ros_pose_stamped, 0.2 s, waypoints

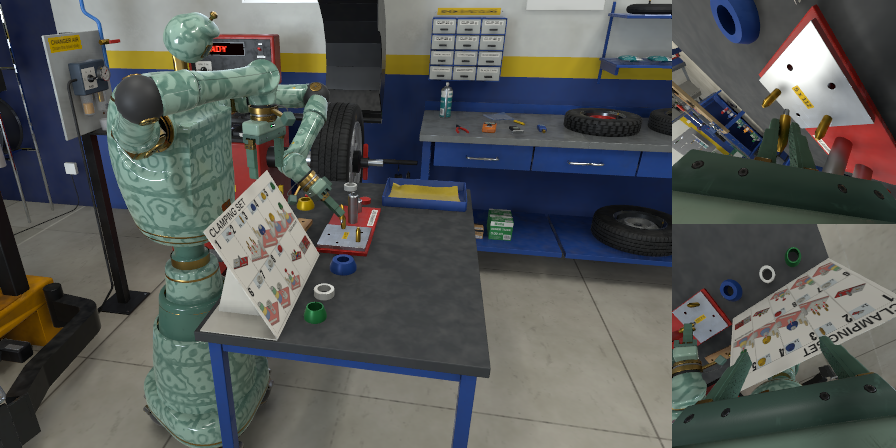R 379 -220 340, 0 0 -100, -26 -97 0, 95. L 491 79 106, 71 1 -70, -44 78 -44, 15. Base. Camera 817 -1324 723, -21 88 -41, 97 23 -1
right_pose: {position: {x: 0.3795, y: -0.2197, z: 0.3397}, orientation: {x: 0.991, y: -0.132, z: -0.001, w: 0.002}}
right_gripper: {position: 0.0949}
left_pose: {position: {x: 0.4914, y: 0.0787, z: 0.1064}, orientation: {x: -0.305, y: 0.871, z: -0.124, w: 0.365}}
left_gripper: {position: 0.0149}
base: {forward: 0.0000, left: 0.0000, turn_left: 0.000}

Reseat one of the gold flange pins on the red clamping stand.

right_pose: {position: {x: 0.3794, y: -0.2197, z: 0.3395}, orientation: {x: 0.991, y: -0.132, z: -0.001, w: 0.002}}
left_pose: {position: {x: 0.4891, y: 0.0788, z: 0.1061}, orientation: {x: -0.233, y: 0.892, z: -0.096, w: 0.375}}
left_gripper: {position: 0.0000}
